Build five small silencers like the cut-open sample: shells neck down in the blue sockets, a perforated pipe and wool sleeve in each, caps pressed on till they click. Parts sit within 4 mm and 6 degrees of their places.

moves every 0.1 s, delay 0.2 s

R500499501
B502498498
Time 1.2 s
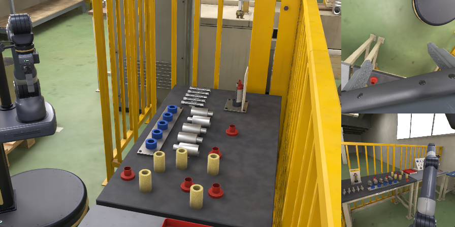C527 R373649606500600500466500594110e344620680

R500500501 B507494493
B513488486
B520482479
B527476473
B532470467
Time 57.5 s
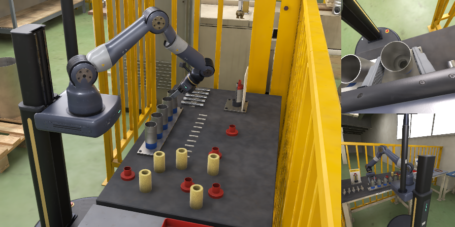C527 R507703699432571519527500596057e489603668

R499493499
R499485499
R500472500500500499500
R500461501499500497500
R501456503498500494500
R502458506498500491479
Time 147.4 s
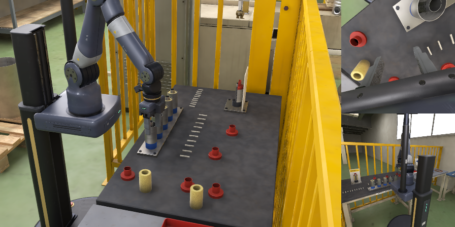C527 R488690585501600501551499586060e445567616

R494505446
R493507447
R494513453
R495521461
R497523475
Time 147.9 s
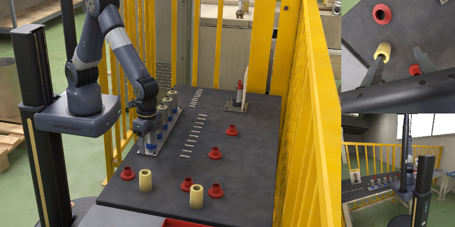C527 R484693557501600500551499586060e447575600

R499519488
R499512497
hold
hold
hold
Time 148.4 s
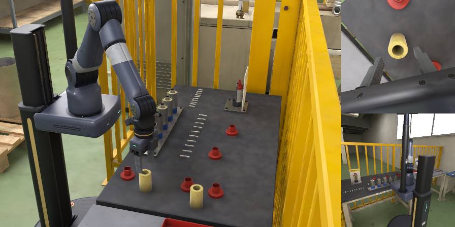C527 R483702547500600500551500586060e450581593

hold
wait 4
R499505501
R499511502
R500514501
R500514500
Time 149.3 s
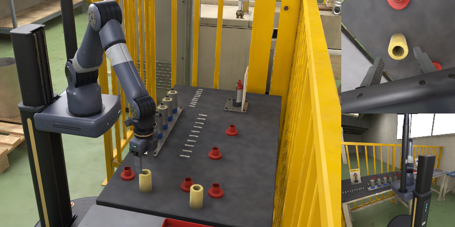C527 R482704548500600500551500586060e451582592

R500510500
R500505500499500500460
R500501501500500500460
R499500501500500500460
R499500500500500500460
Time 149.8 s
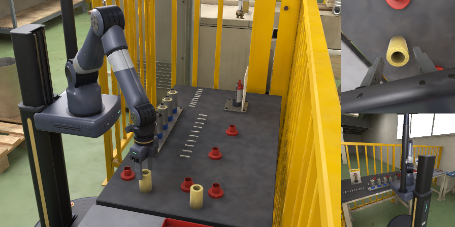C527 R483709547500600499551500586051e452584590

R499500501500500500490
R499500501500500500490
R499500501500500500490
hold
hold
hold
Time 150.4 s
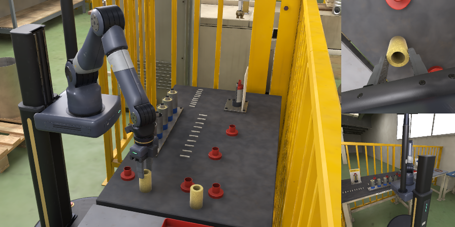C527 R483709548500600500551500586041e452584590

R499493500
R499485501
R500471504
R501460508
R501454517
R502454527
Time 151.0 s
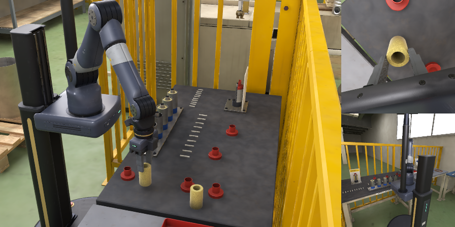C527 R483698549500600500551500586041e449578596

R503460537
R503467544
R503473549
R503479552
R504485553
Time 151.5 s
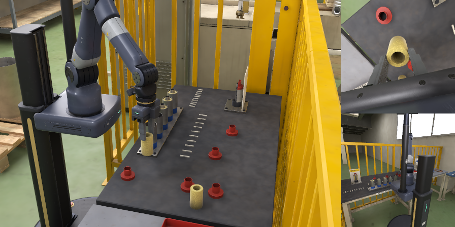C527 R485678569500600499551501586041e440565616

R504489555
R504493556
R504495556
R505496555
R505496556
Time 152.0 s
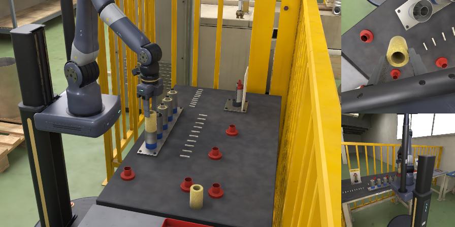C527 R487672599500600499551501586041e432560632

R505497556
R504499554
R504501551
R504503546
R503505532
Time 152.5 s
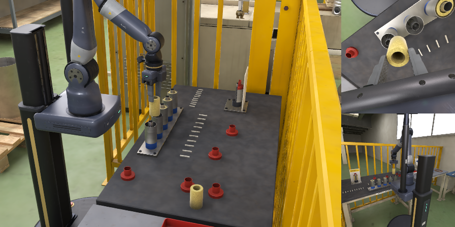C527 R490671628500600499551501586041e427558640

R502507519
R501505508
hold
hold
hold
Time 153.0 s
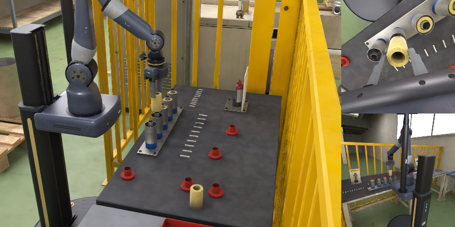C527 R491674638500600500551500586041e428558641

hold
hold
R500500499
hold
R500500499
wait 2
R500504499
R500509499
R500513499
R500515500
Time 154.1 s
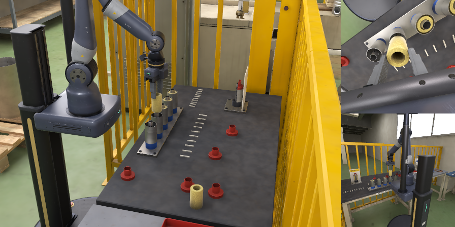C527 R491676637500600500551500586041e430559641

R499520500
R499525500
R499530499
R500532499
R500526500
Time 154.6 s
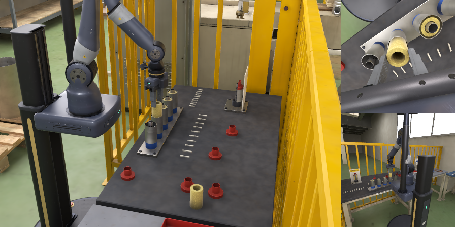C527 R491688637500600500551500586041e441561640

R499516500
R499507500
hold
hold
hold
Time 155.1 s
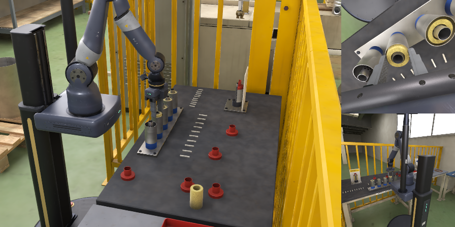C527 R491696637500600500551500586041e449564640

R500500499500500500510
hold
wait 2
R499496499
R500489499
R502483492
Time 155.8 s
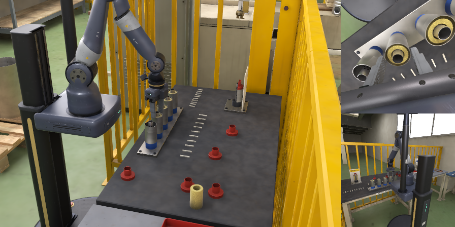C527 R491696637500600500551500586051e449564640

R506478479
R511480465500500500509
R515488454
R517496448
R517500446
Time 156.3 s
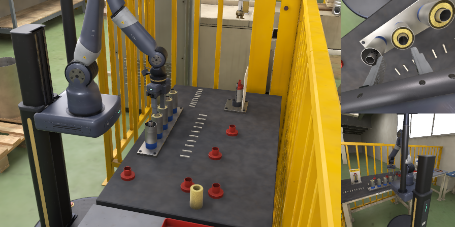C527 R495687626501600500551500586056e444562635

R517504446
R517506446
R517508447
R517509446
R517510447
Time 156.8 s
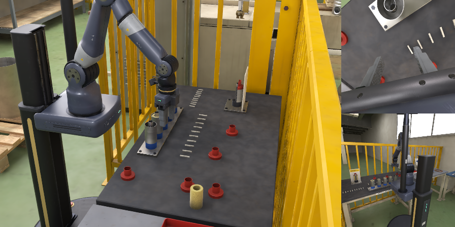C527 R504688597500600500551500586060e453569622

R517511448
R517511448
R517511447
R517510448
R517510447
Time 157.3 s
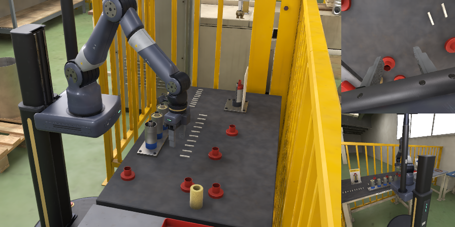C527 R513694569500600500551500586060e463581605

R517510448
R517511447
R516510451
R515509454
R512507463
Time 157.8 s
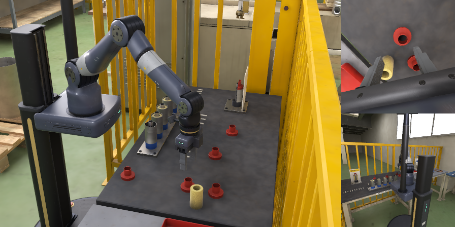C527 R522699540500600500551500586060e470600588

R508505475
R504502487
R501500495
hold
R499499501
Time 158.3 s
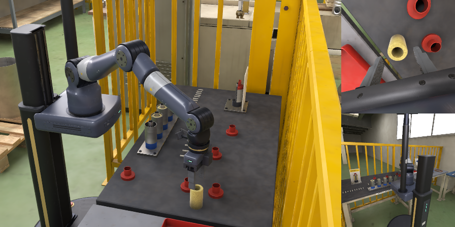C527 R527702525500600500551500586060e473612582

hold
R499502501
R499508502
R499512502
R499513501
R500511500
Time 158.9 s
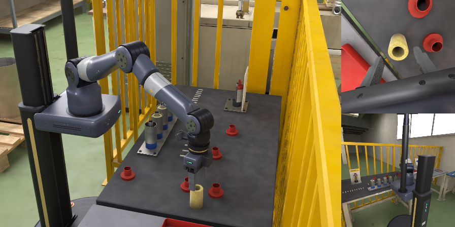C527 R527705525500600500551500586060e473613581

R500507500
R500503501500500500460
R499500501500500500460
R498499501500500500460
R498498501500500500460
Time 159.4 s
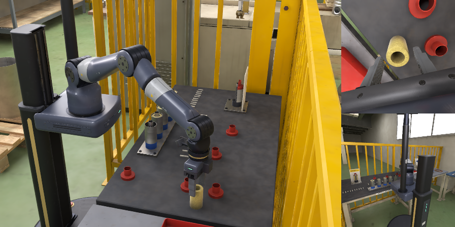C527 R527709525500600500551500586051e474616581

R499499501500500500490
R499499500500500500490
R499499500500500500490
hold
hold
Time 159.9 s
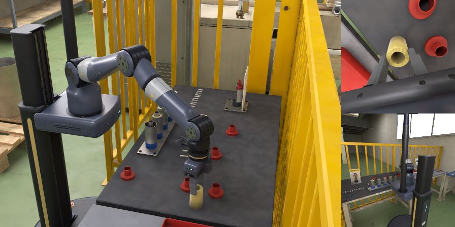C527 R527709525500600500551500586042e474616581

hold
R499499501
R498498502
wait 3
R499492501
R498484503
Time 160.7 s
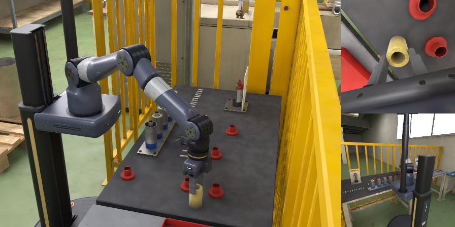C527 R526709525500600500551500586042e473615581

R494474511
R490467521
R485466533
R480470541500500500500
R477474546
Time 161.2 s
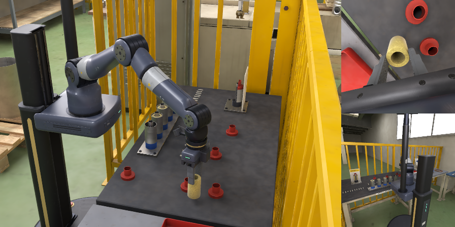C527 R524697532500600500551500586042e469599588

R477477548
R477480548
R476482549
R475484550
R476485551
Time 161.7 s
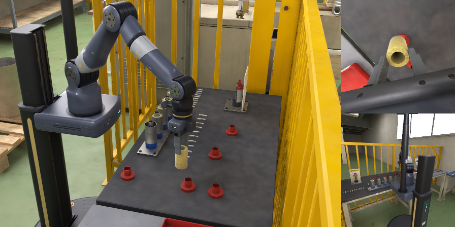C527 R512685557501600499551501586042e458577605

R476486550
R476487549
R476487550
R476487550
R476488550
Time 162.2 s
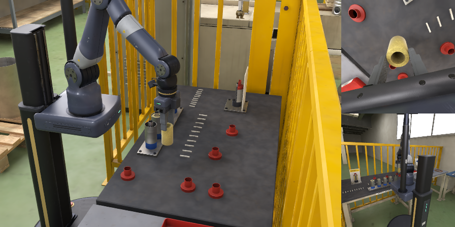C527 R500678584501600499551501586042e444564623

R476490550
R478492547
R480495542
R486499530
R492503518
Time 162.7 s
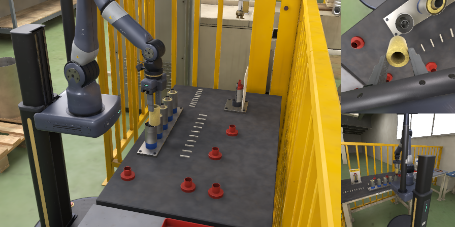C527 R488673610501600499551501586042e428558637

R497503508
hold
hold
hold
hold
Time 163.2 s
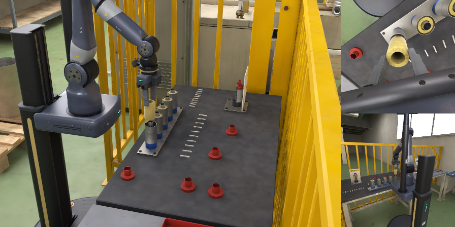C527 R485674617500600500551500586042e426558638

hold
R501500499
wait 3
R500505499
R501510498
R500513499
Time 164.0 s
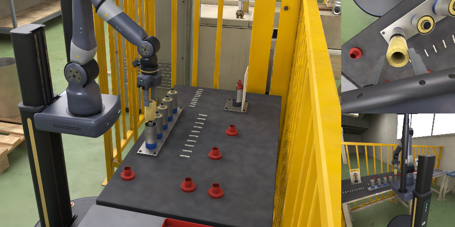C527 R485674617500600500551500586042e427558638

R500516499
R499520500
R499524500
R500529500
R500533500
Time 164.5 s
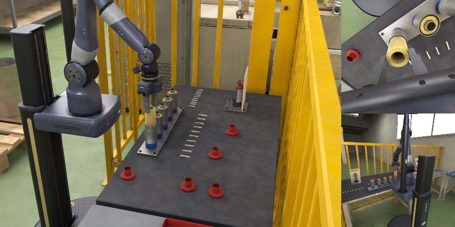C527 R485683617500600500551500586041e435560635

R500527499
R499516499
R499507500
hold
R499500500
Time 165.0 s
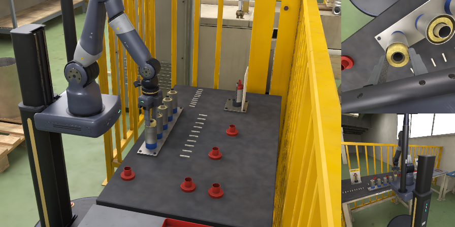C527 R485696617500600500551500586041e447564631

hold
hold
hold
R500499500500500500510
hold
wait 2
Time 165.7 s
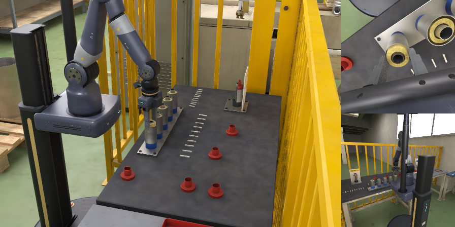C527 R485696617500600500551500586048e447564631

R500497499
R501491499
R508488498500500500495
R521490496
R536497492
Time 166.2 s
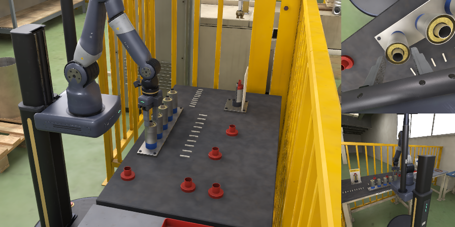C527 R486694616500600500551500586051e445563631

R547505490
R551512489
R552517488
R552519488
R551520489
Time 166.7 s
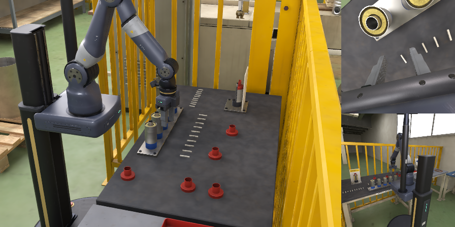C527 R508695611500600500551500586046e462572627

R551520489
R551520489
R548519490
R545518491
R536514492
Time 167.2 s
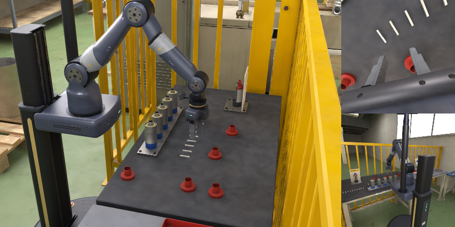C527 R536707605499600500551500586046e481590622

R524509494
R513504497
hold
hold
R499499499
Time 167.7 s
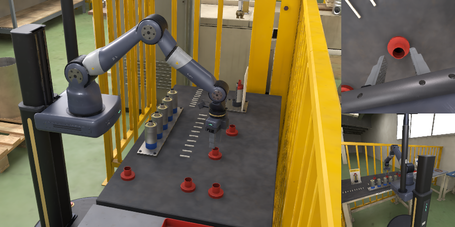C527 R551712602500600500551500586046e489600620

R499499499
hold
hold
R498499500
hold
hold
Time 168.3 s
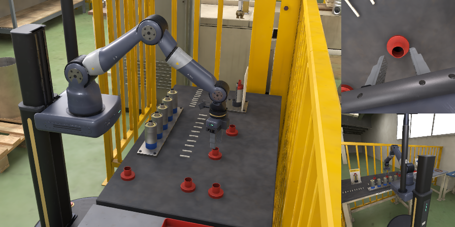C527 R551712602500600500551500586046e489600620

hold
R499507500
R499516500
R499521500
R499519500
R499513499
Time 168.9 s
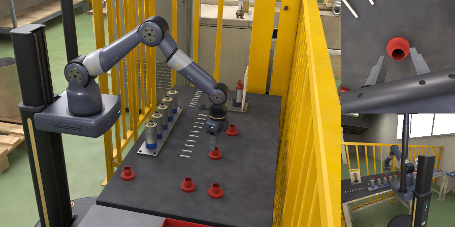C527 R551717602500600500551500586046e491603620

R500506499500500499460
R499501500500500499460
R498499500500500500460
R499499500500500500467
hold
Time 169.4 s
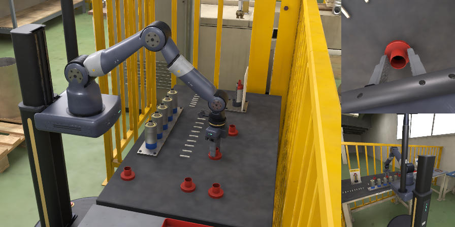C527 R551722602501600500551500586030e492605619

hold
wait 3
R499495500
R498490502
R495486509
R490484519
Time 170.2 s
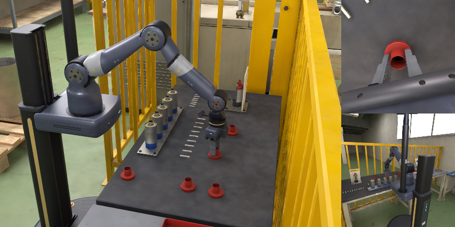C527 R551720602501600500551500586029e491604620

R485480531
R481478540
R479478544
R478478546
R478479546
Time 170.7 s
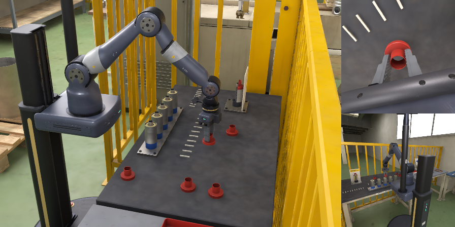C527 R543710619501600499551500586029e484591630

R478479546
R478479547
R478479546
R477480546
R477480546
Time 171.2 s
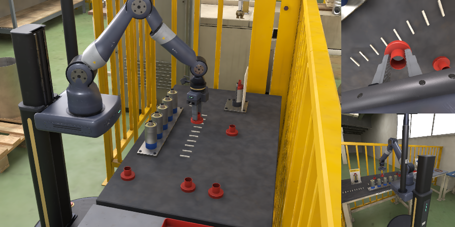C527 R532699645501600499551500586029e474579644

R478480546
R478481546
R477482548
R477483547
R477484548
